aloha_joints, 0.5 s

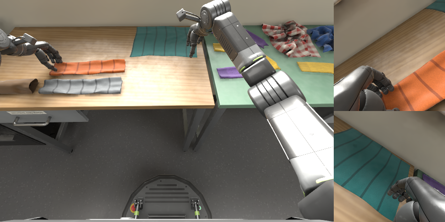R joints 76 11 -46 53 39 -71 30, 721 -105 829, -6 14 -99, 100 1 -5, 70, tips 15 5 124, 21 89 125, 4 89 125, -12 90 122, -27 89 109. L joints 61 48 -28 57 64 -65 -8, 641 488 810, 1 -13 -99, -100 -1 -1, 34, tips 14 -22 125, 21 -70 126, 4 -72 127, -12 -69 122, -28 -70 109. Torso joints 203. Base. Head 0 52. Camera 135 2 1270, 50 0 -86, 0 -100 0
[1.061, 0.846, -0.483, 0.987, 1.113, -1.132, -0.133, 0.36, 0.014, -0.022, 0.125, 0.021, -0.070, 0.126, 0.004, -0.072, 0.127, -0.012, -0.069, 0.122, -0.028, -0.070, 0.109, 1.319, 0.196, -0.806, 0.922, 0.672, -1.232, 0.524, 0.73, 0.015, 0.005, 0.124, 0.021, 0.089, 0.125, 0.004, 0.089, 0.125, -0.012, 0.090, 0.122, -0.027, 0.089, 0.109, 0.203, 0.000, 0.000, 0.000, 0.000, 0.907]

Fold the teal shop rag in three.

[1.076, 0.849, -0.482, 0.992, 1.111, -1.149, -0.128, 0.28, 0.015, -0.025, 0.125, 0.021, -0.068, 0.126, 0.004, -0.068, 0.125, -0.012, -0.069, 0.122, -0.027, -0.071, 0.109, 1.319, 0.195, -0.806, 0.919, 0.672, -1.231, 0.523, 0.73, 0.015, 0.005, 0.124, 0.021, 0.089, 0.125, 0.004, 0.090, 0.125, -0.012, 0.090, 0.122, -0.027, 0.089, 0.109, 0.203, 0.000, 0.000, 0.000, -0.002, 0.906]
